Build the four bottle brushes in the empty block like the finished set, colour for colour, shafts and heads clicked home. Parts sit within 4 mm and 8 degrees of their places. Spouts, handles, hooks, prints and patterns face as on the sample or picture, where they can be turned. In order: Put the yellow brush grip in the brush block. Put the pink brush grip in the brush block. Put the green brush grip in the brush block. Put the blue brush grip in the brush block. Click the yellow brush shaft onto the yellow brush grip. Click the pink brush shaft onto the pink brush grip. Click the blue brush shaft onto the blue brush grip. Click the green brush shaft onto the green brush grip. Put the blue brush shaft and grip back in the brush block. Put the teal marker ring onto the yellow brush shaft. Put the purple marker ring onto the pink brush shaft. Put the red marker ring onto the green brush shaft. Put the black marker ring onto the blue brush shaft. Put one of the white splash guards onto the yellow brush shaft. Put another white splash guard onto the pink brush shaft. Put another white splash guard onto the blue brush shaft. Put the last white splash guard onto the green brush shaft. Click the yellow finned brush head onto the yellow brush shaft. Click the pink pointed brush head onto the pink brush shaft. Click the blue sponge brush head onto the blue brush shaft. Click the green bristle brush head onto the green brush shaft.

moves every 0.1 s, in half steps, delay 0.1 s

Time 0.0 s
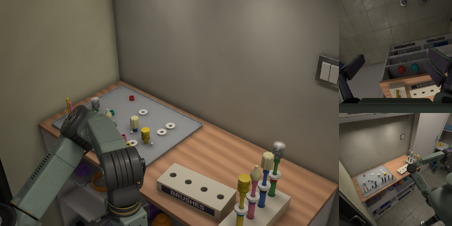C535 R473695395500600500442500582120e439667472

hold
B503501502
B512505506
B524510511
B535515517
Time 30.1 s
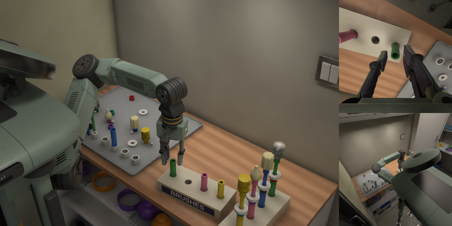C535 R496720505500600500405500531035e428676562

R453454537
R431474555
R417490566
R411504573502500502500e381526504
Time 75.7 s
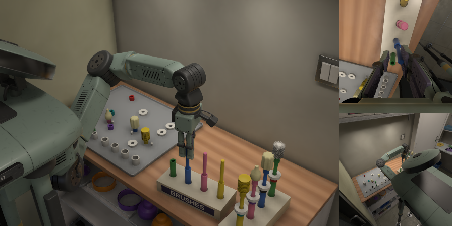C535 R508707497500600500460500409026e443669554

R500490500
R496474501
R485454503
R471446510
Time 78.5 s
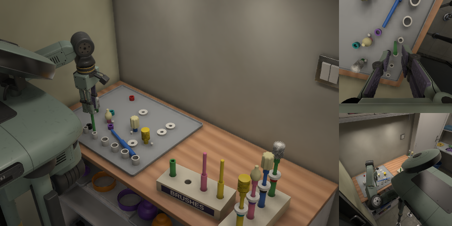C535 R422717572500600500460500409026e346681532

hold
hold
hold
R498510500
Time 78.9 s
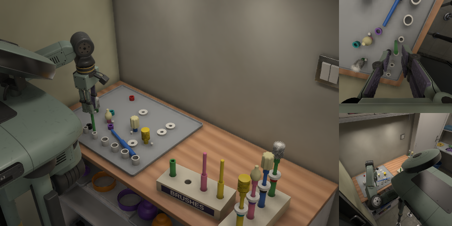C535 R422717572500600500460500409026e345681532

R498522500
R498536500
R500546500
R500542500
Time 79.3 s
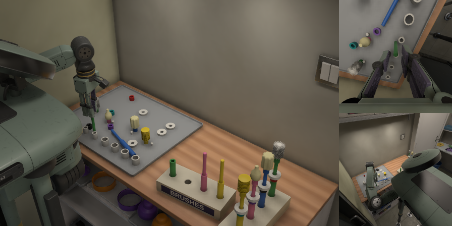C535 R421722572500600500460500408026e344683532

R500530500
R500516500
hold
hold
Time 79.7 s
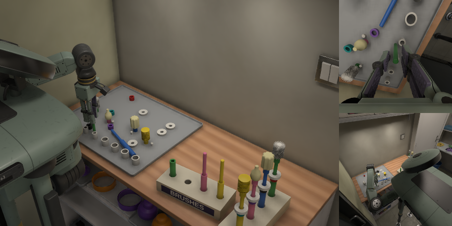C535 R421728572500600500460500409026e343687532

hold
R500500500500500500474
hold
hold
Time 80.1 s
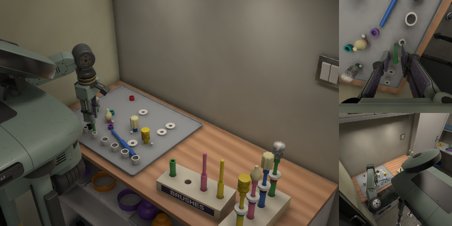C535 R421727572500600500460500409022e343687532

hold
hold
hold
hold
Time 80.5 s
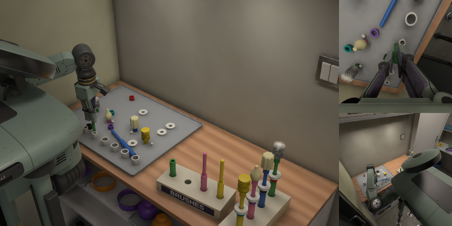C535 R421728572500600500460500409008e343687532

hold
R500492500
R500478500
R500458500
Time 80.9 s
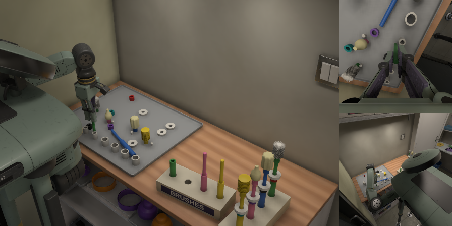C535 R421727572500600500460500409008e343686532

R502436498
R512426490
R527428477
R547438459
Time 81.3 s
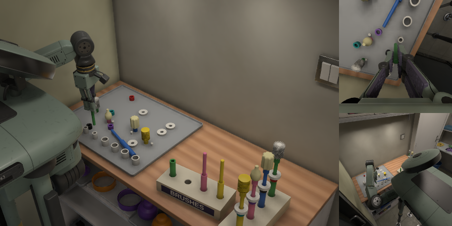C535 R423713571500600500460500409008e346681532

R567452442e537476530
R580468431e546490546
R585484426e553502558
R585490424e561500560
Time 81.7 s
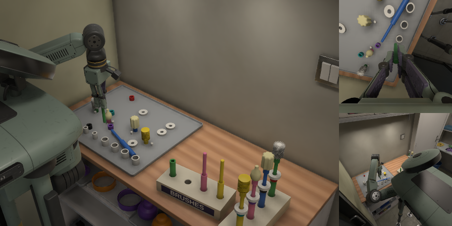C535 R437704559500600501460500409008e353675537

R585492426e567490553
R585494426e572482546
R585494424e582480546
R585494426e583472534
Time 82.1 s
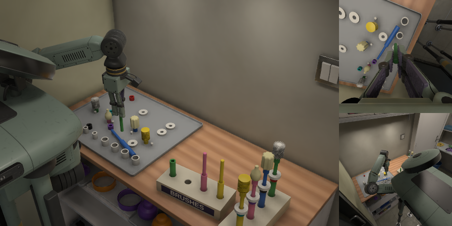C535 R454703543499600501460500409008e368672548

R585494426e585462522
R587494424e604476530
R587492424e620496541
R586494428e627506537
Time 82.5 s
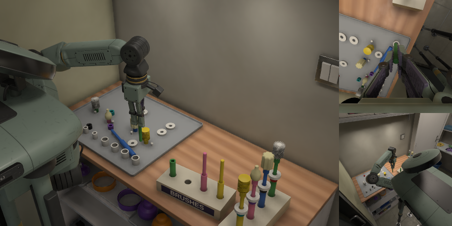C535 R471701527499600500460500409008e387666554

R587494426e630500523
R580494431e622502511
R575492434e614502501
R560496449e592510499
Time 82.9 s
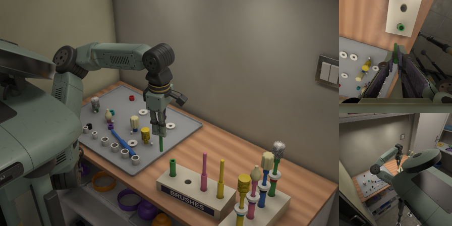C535 R489700511499600500460500409008e414666558

R542496464e568510498
R524498481e537506500
hold
hold
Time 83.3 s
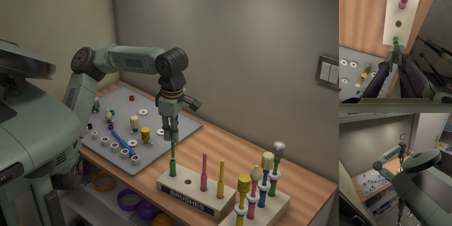C535 R496699504500600500460500409008e429667557

hold
R498508502
R496518501
R496522501
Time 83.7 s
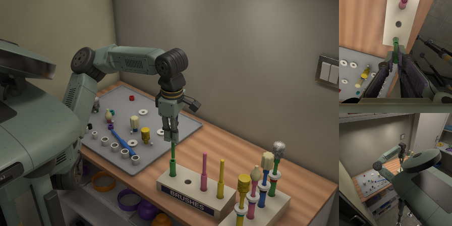C535 R496700505500600500460500409008e429667558

R498522500
R500524500
R500526500
R500528500
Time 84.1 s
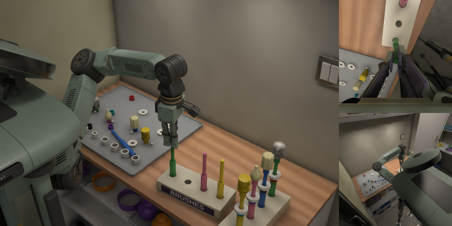C535 R496705505500600500460500409008e428669559

R500526500
R500526500
R500532500
R500534502
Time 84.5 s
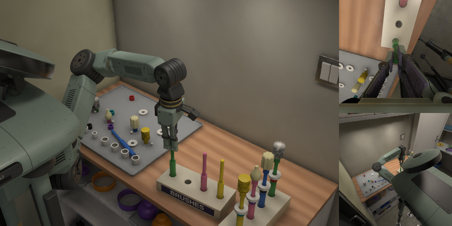C535 R496707504501600500460500408008e428670560

R500530502
R500518502
R500504502
R500494500
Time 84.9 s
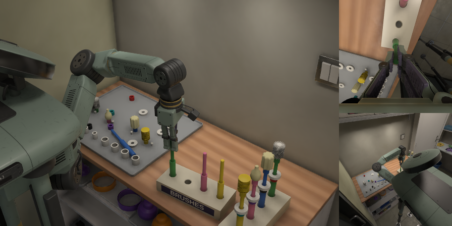C535 R496707505501600500460500409007e428671560

R500486500
R500486500
hold
hold
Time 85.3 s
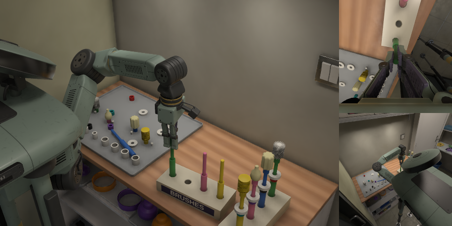C535 R496705505500600500460500409007e428670559

hold
R500506500
R500514500
R500512500
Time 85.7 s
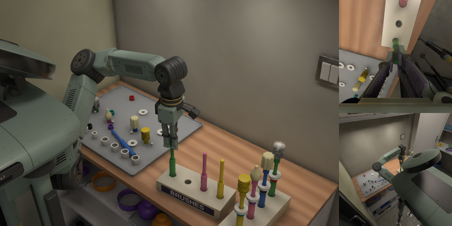C535 R496706505500600500460500409007e428670559

hold
hold
R500500500500500500531
hold
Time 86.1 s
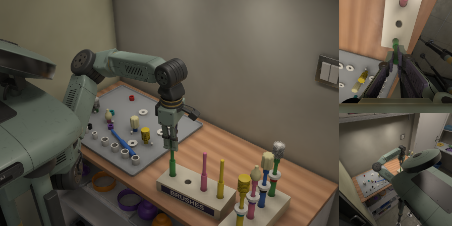C535 R496707505500600500460500409007e428670559

hold
hold
hold
hold
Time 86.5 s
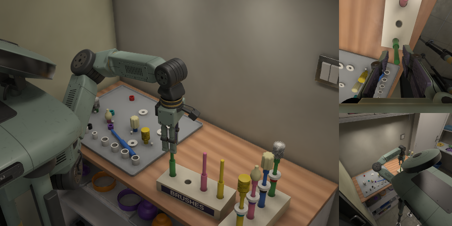C535 R496707505500600500460500409035e428670559

hold
hold
R496490501
R491478504500502500500
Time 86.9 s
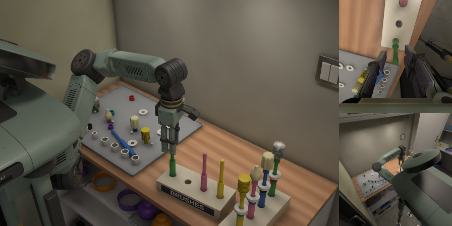C535 R496707505500600500460500409038e428670559

R475472511
R459478518500504500500
R442490531500508500500
R437504540500512500500
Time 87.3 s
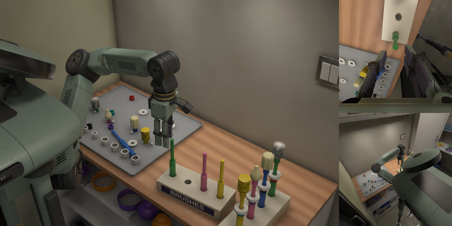C535 R489702508500600500457500410038e424670560

R432514551500516502500
R428522561500518502500e404534511
R428528571500522502500e375514492
R429532577502524500500e364502476
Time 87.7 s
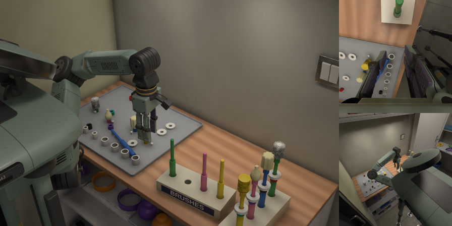C535 R475706519500600500447500415038e408678564

R434534580502526500500e379510473
R437538587500526502500e390520471
R443538588500526502500e401512463
R444538591500526500500e412514461
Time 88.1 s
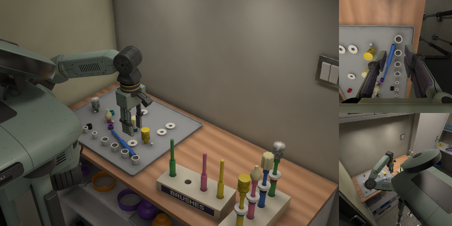C535 R461714539500600499431500428038e377682558

R444536591502524500500e423510459
R447536589502522500500e433506459
R445536587502520500500e446508464
R446534583502518500500e452504465
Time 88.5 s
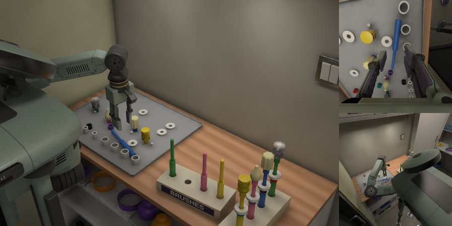C535 R451721555500600500421500438038e366683552

R452530572502512500500e462498468
R462524553500508500500e474502478
R480522528496506497500
R491522514491502494500
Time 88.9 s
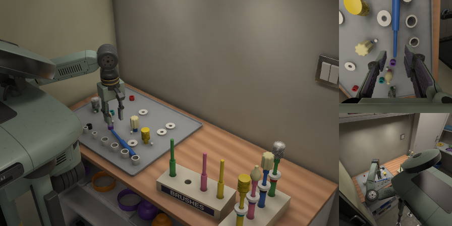C535 R442726568500600499416500445038e357684546

R499524504489500492500
R500524500488500491500
R502520498489500492500
R502514498493500494500
